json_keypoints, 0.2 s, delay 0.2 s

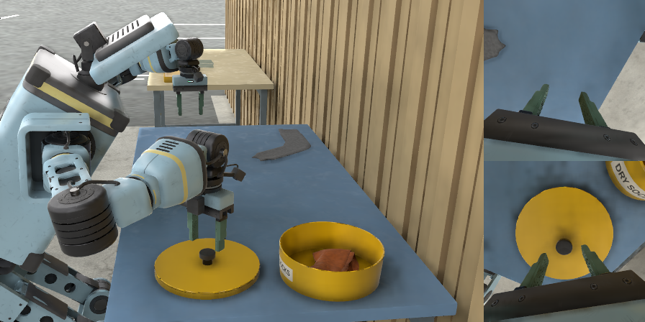R 358 -405 75, -1 0 -100, 59 -81 -1, 64. L 467 329 165, 0 0 -100, -100 8 0, 59. Base. Camera 132 -1440 642, 26 90 -34, 96 -28 1
{"right": {"points": [359.1, -405.5, 195.0, 333.3, -371.4, 75.3, 383.1, -439.2, 74.8]}, "left": {"points": [466.9, 329.2, 284.5, 427.6, 332.5, 164.5, 506.2, 326.2, 164.5]}, "base": [0.0, 0.0, 0.000]}

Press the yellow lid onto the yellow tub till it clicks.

{"right": {"points": [358.2, -405.3, 161.7, 337.7, -378.5, 41.9, 376.8, -431.7, 41.5]}, "left": {"points": [466.9, 328.9, 284.6, 427.6, 332.2, 164.6, 506.2, 325.9, 164.6]}}
